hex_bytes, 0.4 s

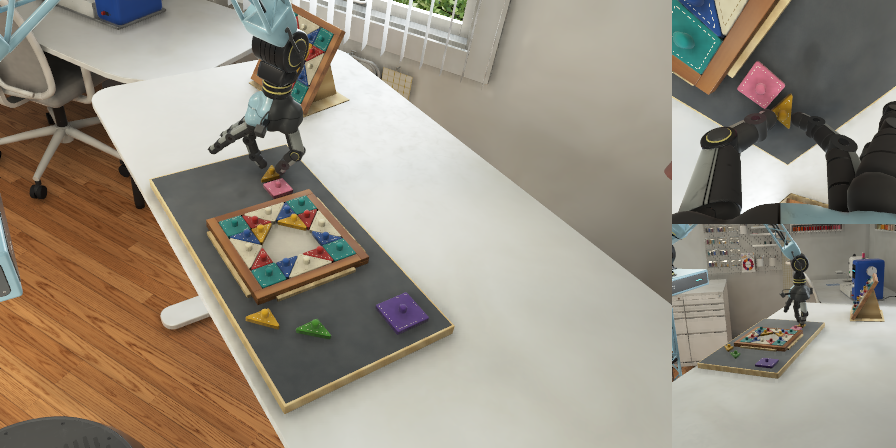R -82 759 1079, -6 100 3, -95 -6 30, 20, tips 0 -23 176, 30 124 157, 0 20 178, -30 125 157. Base. Camera 822, 5 65 76, 100 -8 0

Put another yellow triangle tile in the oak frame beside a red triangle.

7F87F7844800800800E0880080E800800800800800800800800800800800800800
